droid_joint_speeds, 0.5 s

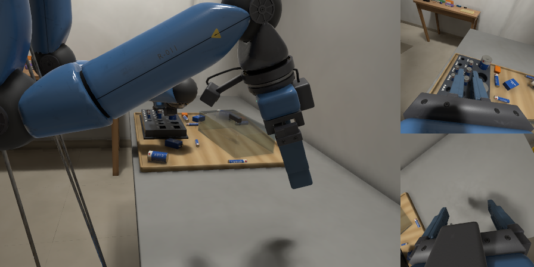R joints 1 -5 125 0 -96 18, 472 -221 938, 42 -1 -91, -29 -95 -12, 94. L joints -2 -8 94 -64 -99 -82, 345 404 859, -16 89 -42, 99 17 -1, 19. Torso joints 713. Base. Camera 224 -622 1121, 23 92 -32, 97 -22 7

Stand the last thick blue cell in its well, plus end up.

[0.00, 0.00, 0.00, 0.00, 0.00, 0.00, 0.00, -0.01, -0.01, 0.06, 0.05, -0.05, 0.02, 0.65, 0.000, 0.000, 0.000, 0.000]
